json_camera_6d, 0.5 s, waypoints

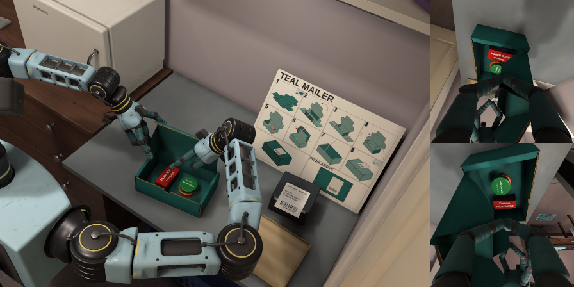R -67 37 1260, -55 27 79, -55 60 -59, 0, tips 19 -3 126, 19 9 131, -19 66 131, -19 -70 130. L -184 -9 1290, 48 67 57, 21 -72 66, 0, tips 19 7 130, 19 -6 131, -19 -66 131, -19 68 130. Base. Camera 1139, 9 -67 -74
{"right": {"position": [-0.067, 0.037, 1.260], "rotation": [0.634, 0.753, 0.178, -0.546, 0.598, -0.586], "gripper": 0.000, "thumb": [0.019, -0.003, 0.126], "index": [0.019, 0.009, 0.131], "middle": [-0.019, 0.066, 0.131], "ring": [-0.019, -0.070, 0.130]}, "left": {"position": [-0.184, -0.009, 1.290], "rotation": [-0.852, 0.199, 0.485, 0.210, -0.717, 0.665], "gripper": 0.000, "thumb": [0.019, 0.007, 0.130], "index": [0.019, -0.006, 0.131], "middle": [-0.019, -0.066, 0.131], "ring": [-0.019, 0.068, 0.130]}, "base": [0.000, 0.000, 0.000]}

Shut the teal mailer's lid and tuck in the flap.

{"right": {"position": [-0.068, 0.039, 1.263], "rotation": [0.638, 0.750, 0.175, -0.535, 0.595, -0.599], "gripper": 0.000, "thumb": [0.019, -0.002, 0.125], "index": [0.019, 0.004, 0.129], "middle": [-0.019, 0.066, 0.131], "ring": [-0.019, -0.060, 0.134]}, "left": {"position": [-0.176, -0.010, 1.291], "rotation": [-0.797, 0.094, 0.597, 0.402, -0.654, 0.641], "gripper": 0.000, "thumb": [0.019, 0.005, 0.130], "index": [0.019, -0.004, 0.130], "middle": [-0.019, -0.066, 0.131], "ring": [-0.019, 0.066, 0.131]}, "base": [0.000, 0.000, 0.000]}
